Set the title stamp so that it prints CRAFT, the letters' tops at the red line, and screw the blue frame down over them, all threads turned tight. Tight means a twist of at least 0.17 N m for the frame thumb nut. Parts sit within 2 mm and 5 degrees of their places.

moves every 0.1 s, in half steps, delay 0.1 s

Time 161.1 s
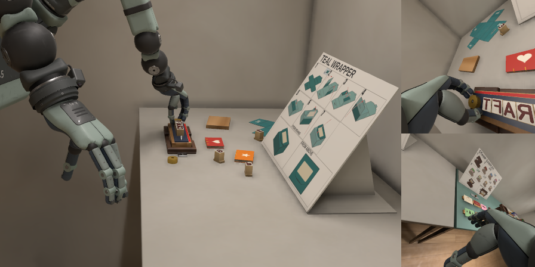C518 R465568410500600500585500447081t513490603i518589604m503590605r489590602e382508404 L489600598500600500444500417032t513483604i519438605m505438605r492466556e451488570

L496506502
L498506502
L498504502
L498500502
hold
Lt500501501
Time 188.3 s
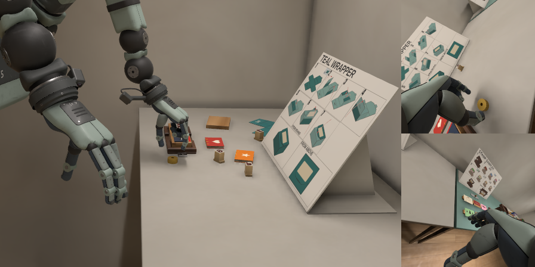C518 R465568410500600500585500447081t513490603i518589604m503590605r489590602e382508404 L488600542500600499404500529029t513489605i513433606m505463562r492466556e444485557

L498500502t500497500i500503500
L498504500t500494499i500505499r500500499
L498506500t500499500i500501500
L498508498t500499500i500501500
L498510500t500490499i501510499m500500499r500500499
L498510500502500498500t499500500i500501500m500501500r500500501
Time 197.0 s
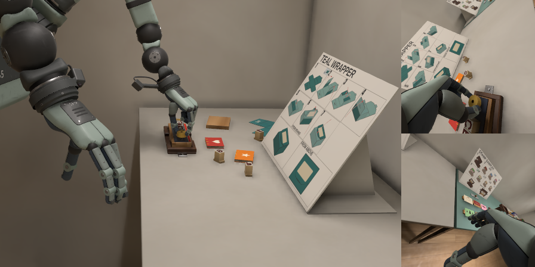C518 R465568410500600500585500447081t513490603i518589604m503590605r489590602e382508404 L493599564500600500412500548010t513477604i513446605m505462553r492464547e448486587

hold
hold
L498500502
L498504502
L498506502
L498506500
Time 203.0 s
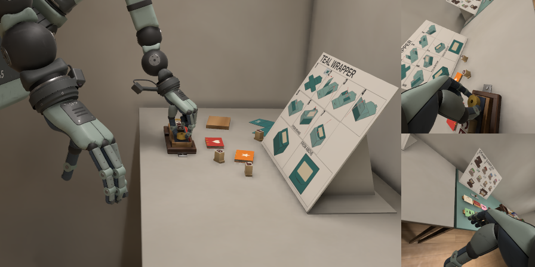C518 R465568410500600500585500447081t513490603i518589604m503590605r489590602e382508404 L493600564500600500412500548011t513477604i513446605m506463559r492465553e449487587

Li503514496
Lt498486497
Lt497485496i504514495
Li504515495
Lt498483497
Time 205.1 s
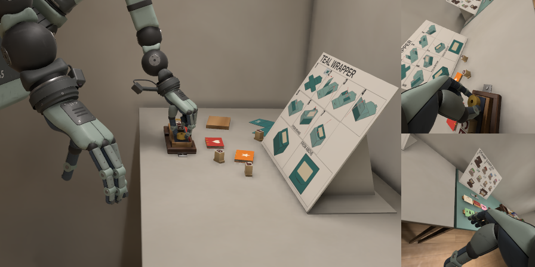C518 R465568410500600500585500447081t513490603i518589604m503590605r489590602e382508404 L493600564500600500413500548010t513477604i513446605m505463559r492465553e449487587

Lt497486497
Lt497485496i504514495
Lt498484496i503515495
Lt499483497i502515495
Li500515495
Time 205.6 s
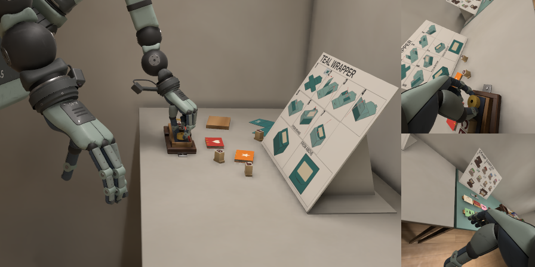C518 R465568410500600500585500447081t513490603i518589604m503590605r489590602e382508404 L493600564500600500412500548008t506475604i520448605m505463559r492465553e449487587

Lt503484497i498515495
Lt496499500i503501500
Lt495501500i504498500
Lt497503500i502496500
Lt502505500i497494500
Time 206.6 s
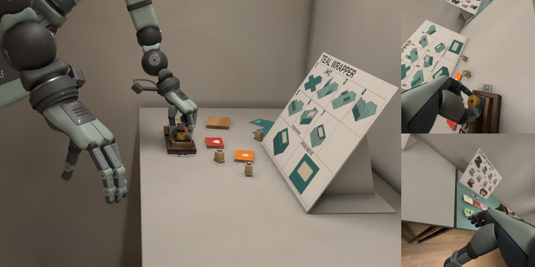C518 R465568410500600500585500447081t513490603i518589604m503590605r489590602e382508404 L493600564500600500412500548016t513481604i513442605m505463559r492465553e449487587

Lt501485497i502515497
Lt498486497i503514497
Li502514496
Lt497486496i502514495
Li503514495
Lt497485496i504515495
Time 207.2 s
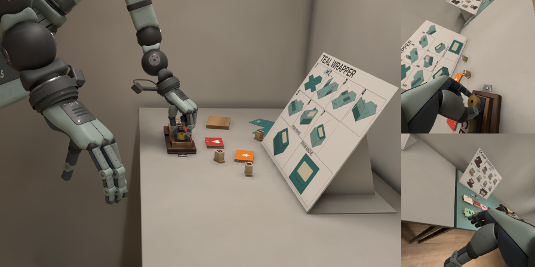C518 R465568410500600500585500447081t513490603i518589604m503590605r489590602e382508404 L493600564500600500412500548010t512477604i513446605m506463559r492465553e449487587

Lt498484497i504515496
Lt499483497
Lt500483497i501515495
Lt502483497i499515495
Lt496497500i503503500
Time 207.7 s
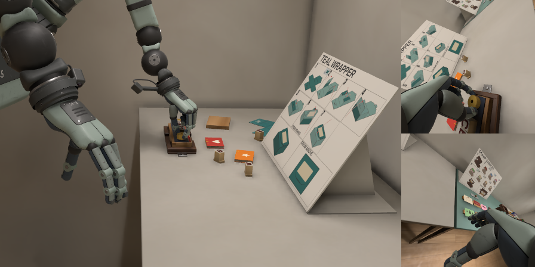C518 R465568410500600500585500447081t513490603i518589604m503590605r489590602e382508404 L493600564500600500412500548007t504475604i521448605m505463559r492465553e449487587

Lt495500500i504500500
Lt496502500i504498500
Lt500503499i500496499
Lt507507500i494493500
Lt513507500i488493500
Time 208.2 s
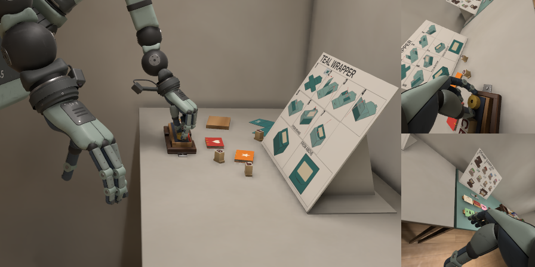C518 R465568410500600500585500447081t513490603i518589604m503590605r489590602e382508404 L493600564500600500412500548007t498475604i527448605m505463559r492465553e449487587

Lt514506500i487495500
Lt510500499i492501499
Lt504492498i497509498
Lt501485497i501514497
Lt498486497i502515497
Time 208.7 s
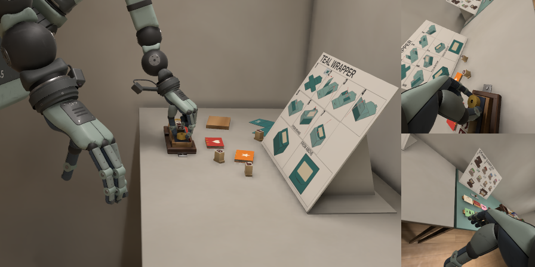C518 R465568410500600500585500447081t513490603i518589604m503590605r489590602e382508404 L493600564500600500412500548013t514479604i513444604m505463559r492465553e449487587

Lt497487497
Lt497487497i502514496
Lt497486497i503514495
Lt497485497i504515495
Lt497484496
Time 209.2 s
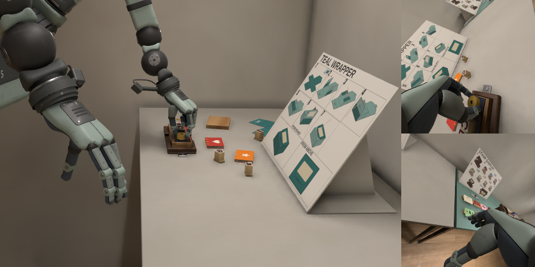C518 R465568410500600500585500447081t513490603i518589604m503590605r489590602e382508404 L493600564500600500412500548010t512477604i514446605m505463559r492465553e449487587

Lt498483496i502515495
Lt499483497
Li500516495
Lt495496500i504504500
Lt495499500i504501500
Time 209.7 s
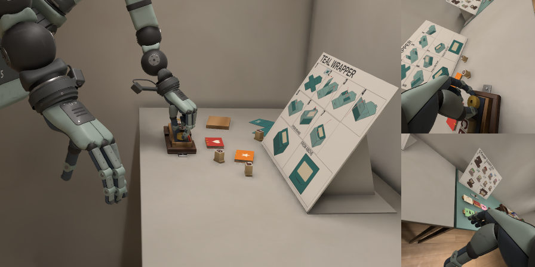C518 R464568410500600500585500447081t513490603i518589604m503590605r489590602e382508404 L493600564500600500412500548006t504474605i522449605m505463559r492465553e449487587

Lt495501500i504498500
Lt497502499i501497499
Lt503505500i496494500
Lt511507500i490493500
Lt515507500i486494500
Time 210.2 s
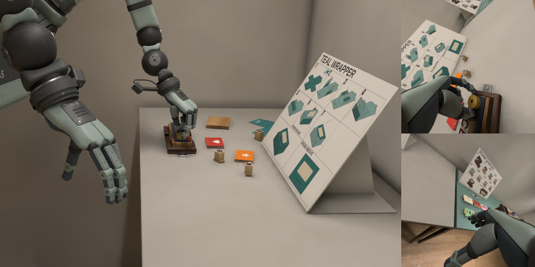C518 R465568410500600500585500447081t513490603i518589604m503590605r489590602e382508404 L493600564500600500412500548008t499475604i526447605m505463559r492465553e449487587

Lt512502499i490498500
Lt506495498i495505499
Lt502488498i500512498
Lt501485497i502516497
Lt497487497i502515496
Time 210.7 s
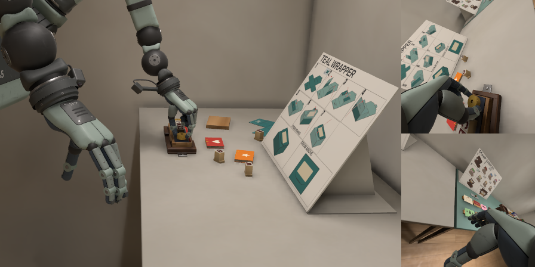C518 R465568410500600500585500447081t513490603i518589604m503590605r489590602e382508404 L493600564500600500412500548012t514478604i513444605m506463559r492465553e449487587

hold
Lt497487496i503515495
Lt498486496i504515495
Lt498485497i505515495
Lt498484497
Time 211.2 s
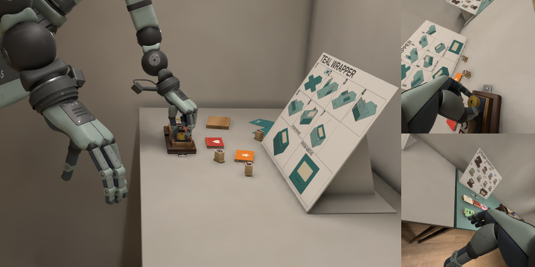C518 R465568410500600500585500447081t513490603i518589604m503590605r489590602e382508404 L493600564500600500412500548010t510477604i514446605m506463559r492465553e449487587

Lt499484497i502515495
Lt501484497i500515495
Li499515496
Lt497499500i503502500
Lt496502500i504498500
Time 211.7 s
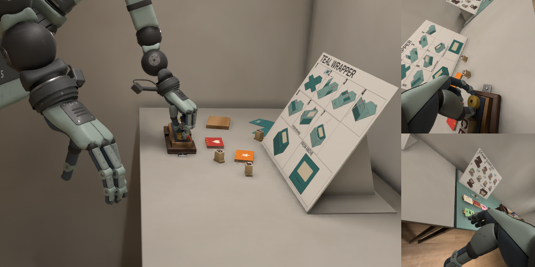C518 R465568410500600500585500447081t513490603i518589604m503590605r489590602e382508404 L493600564500600500412500548003t502472604i524450605m505463559r492465553e449487587

Lt496503501
Lt501505500i499495500
Lt508507500i492493500
Lt514507500i487493500
Lt514505500i488496500
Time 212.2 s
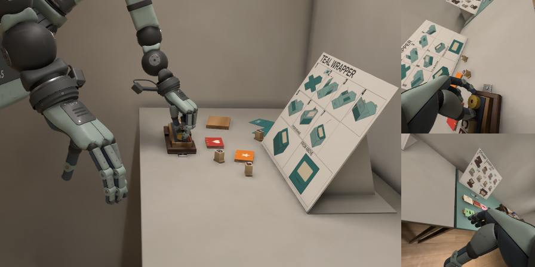C518 R465568410500600500585500447081t513490603i518589604m503590605r489590602e382508404 L493600564500600500412500548010t501477604i524446605m505463559r492465553e449487587

Lt509498499i493502499
Lt504490498i498510498
Lt501485497i501515497
Lt497487497i502514497
Li502514496
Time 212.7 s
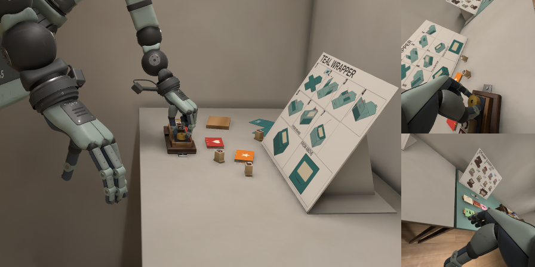C518 R465568410500600500585500447081t513490603i518589604m503590605r489590602e382508404 L493600564500600500412500548010t514477604i513445605m506463559r492465553e449487587

Lt497487497i503514496
Lt497487497
Lt497486497i504514496
Lt498485496i504514495
Lt498484497i503515495
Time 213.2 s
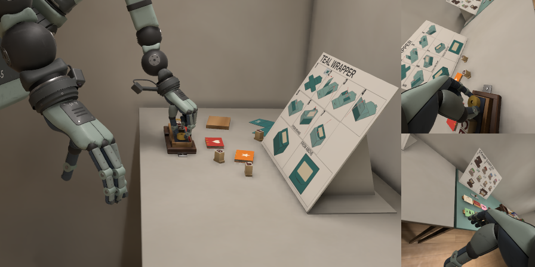C518 R465568410500600500585500447081t513490603i518589604m503590605r489590602e382508404 L493600564500600500412500548009t509476604i515446605m505463559r492465553e449487587

Lt500484497i501515495
Lt501484497i499515495
Lt496497500i503503500
Lt495500500i504500500
Lt495502500i504498500
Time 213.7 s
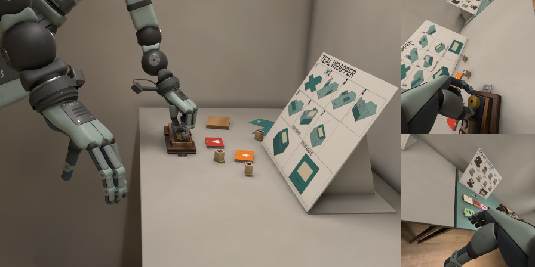C518 R465568410500600500585500447081t513490603i518589604m503590605r489590602e382508404 L493600564500600500412500548004t502473604i523450605m505463559r492465553e449487587

Lt499504500i501496500
Lt505507500i495494500
Lt512507500i489493500
Lt515506500i487495500
Lt511501500i491499500
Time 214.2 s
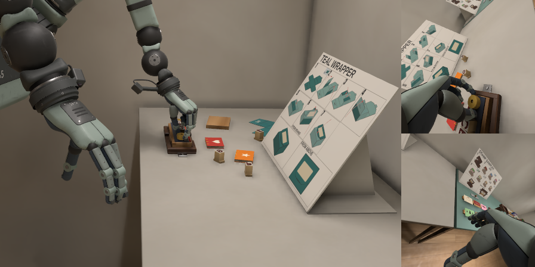C518 R465568410500600500585500447081t513490603i518589604m503590605r489590602e382508404 L493600564500600500412500548013t503479604i521444605m505463559r492465553e449487587

Lt506493499i497507499
Lt502486497i501514497
Lt501485496i502515496
Lt498487497i502514496
Lt497487497
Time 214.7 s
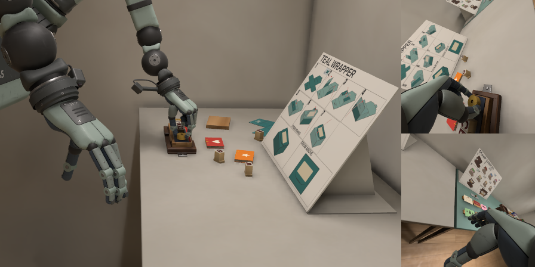C518 R465568410500600500585500447081t513490603i518589604m503590605r489590602e382508404 L493600564500600500412500548010t514477604i513446605m505463559r492465553e449487587

Li503514496
Lt497486496
Lt497485496i503515495
Lt498484497i503515495
Lt499484497
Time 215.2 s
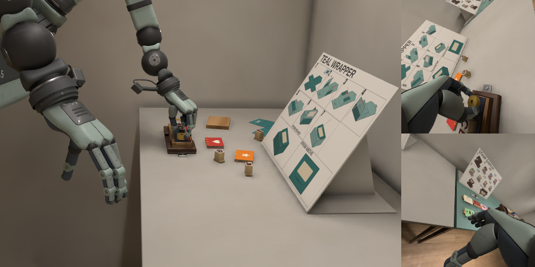C518 R465568410500600500585500447081t513490603i518589604m503590605r489590602e382508404 L493600564500600500412500548009t509476604i516446605m505463559r492465553e449487587

Lt501483497i501515495
Li498515495
Lt496499500i504501500
Lt494502500i504498500
Lt496503500i503497500
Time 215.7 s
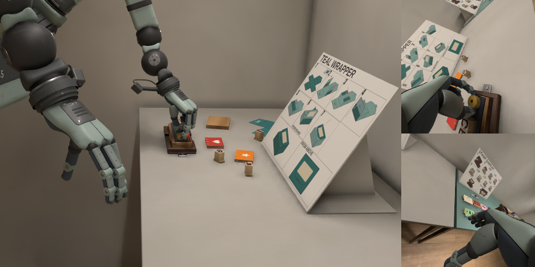C518 R465568410500600500585500447081t513490603i518589604m503590605r489590602e382508404 L493600564500600500412500548004t502473604i524450605m505463559r492465553e449487587

Lt502505500i498494500
Lt510507500i491493500
Lt514507500i486494500
Lt513503500i489498500
Lt508497499i494504499
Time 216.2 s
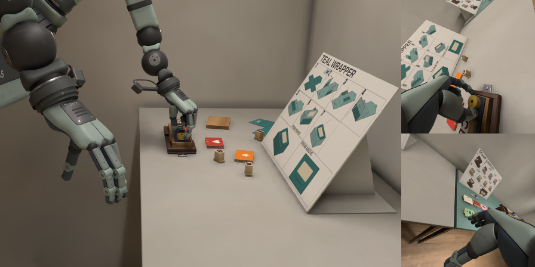C518 R465568410500600500585500447081t513490603i518589604m503590605r489590602e382508404 L493600564500600500412500548015t507480605i519443605m505463559r492465553e449487587

Lt503489498i499511498
Lt501485497i502515497
Lt497487497i502514497
Li502514496
Lt497487496i502514495
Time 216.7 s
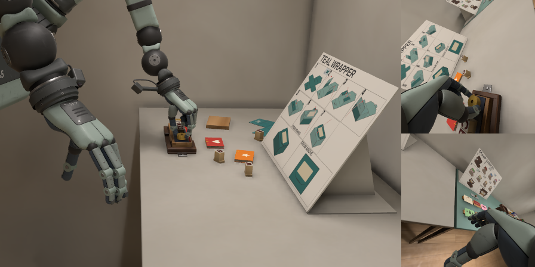C518 R465568410500600500585500447081t513490603i518589604m503590605r489590602e382508404 L493600564500600500412500548010t513477604i513446605m506463559r492465553e449487587

Lt497486496i503514495
Lt497485496i504514495
Lt497484497i504514496
Lt498483497i503515495
hold
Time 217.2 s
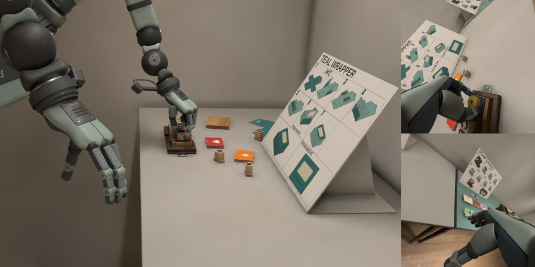C518 R465568410500600500585500447081t513490603i518589604m503590605r489590602e382508404 L493600564500600500412500548009t508476604i517447605m505463559r492465553e449487587

Lt502483497i500515495
Lt496497500i504503500
Lt495500500i505500500
Lt495502500i503498500
Lt500504500i500496500
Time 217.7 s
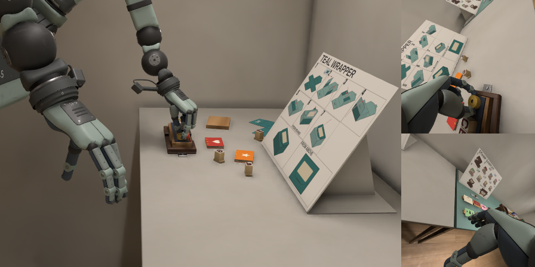C518 R465568410500600500585500447081t513490603i518589604m503590605r489590602e382508404 L493600564500600500412500548004t500473604i526450605m505463559r492465553e449487587

Lt507507500i494493500
Lt513507500i488493500
Lt514506500i487495500
Lt510500499i492501499
Lt505492498i497509498
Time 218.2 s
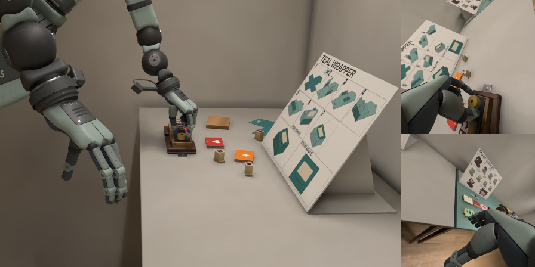C518 R465568410500600500585500447081t513490603i518589604m503590605r489590602e382508404 L493600564500600500412500548016t509480605i516442605m505463559r492465553e449487587

Lt502486497i501515497
Lt498486497i502515497
Lt497487497
L498500502i502513496
Lt497486496i503514495
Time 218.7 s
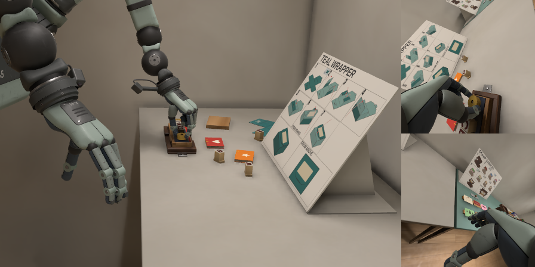C518 R465568410500600500585500447081t513490603i518589604m503590605r489590602e382508404 L493600564500600500413500548010t513477604i513446605m506463559r492465553e449487587

Li504514495
Lt497484496i504514495
Lt498484497i503515495
Lt499483497
Li499515495
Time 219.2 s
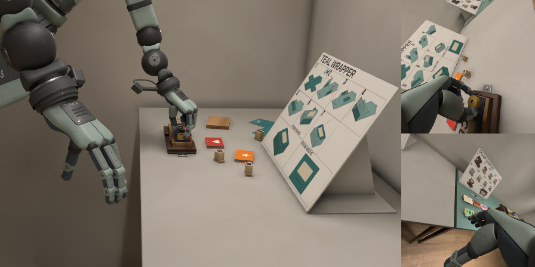C518 R465568410500600500585500447081t513490603i518589604m503590605r489590602e382508404 L493600564500600500412500548008t506476604i520448605m505463559r492465553e449487587

Lt496497500i503503500
Lt496499500i504501500
Lt495501500i505499500
Lt498503500i502497500
Lt504506500i496494500
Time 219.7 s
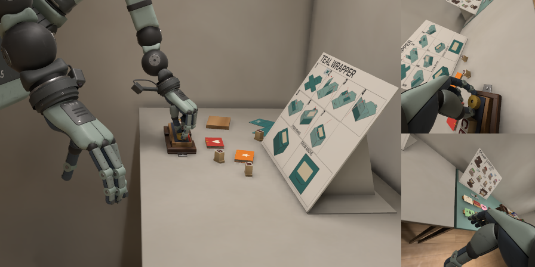C518 R465568410500600500585500447081t513490603i518589604m503590605r489590602e382508404 L493600564500600500412500548005t499473604i526450605m505463559r492465553e449487587

Lt511507500i489493500
Lt515506500i486494500
Lt512502500i490498500
Lt507495499i496505499
Lt502488497i500513497
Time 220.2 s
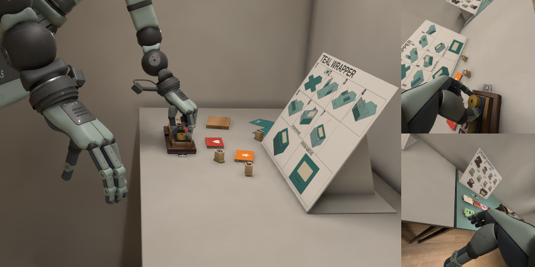C518 R465568410500600500585500447081t513490603i518589604m503590605r489590602e382508404 L493600564500600500412500548016t512481604i514442605m505463559r492465553e449487587

Lt501485496i502516496
Lt497487497
hold
Lt497487497i503514496
Lt497486497i504514496
Lt497485496
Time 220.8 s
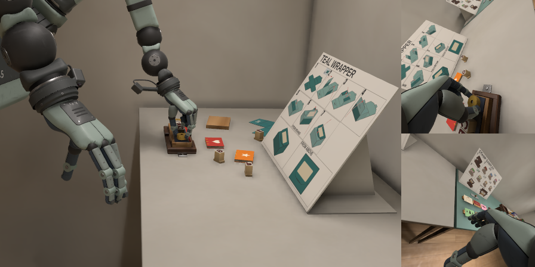C518 R465568410500600500585500447081t513490603i518589604m503590605r489590602e382508404 L493600564500600500412500548010t512477604i513446605m506463559r492465553e449487587

Lt498484497i503515495
Lt499483497i502515495
Li501515495
Lt502484497i499515495
Lt496498500i503502500
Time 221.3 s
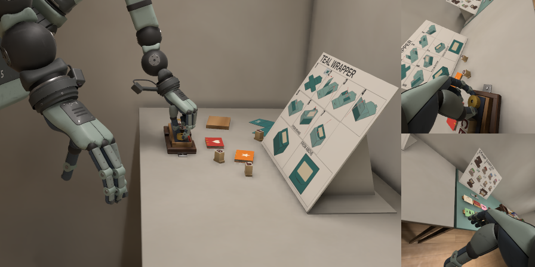C518 R465568410500600500585500447081t513490603i518589604m503590605r489590602e382508404 L493600564500600500412500548006t504474604i522449605m505463559r492465553e449487587

Lt495501500i504499500
Lt496502500i503497500
Lt501505500i499495500
Lt508507500i492493500
Lt514507500i487494500
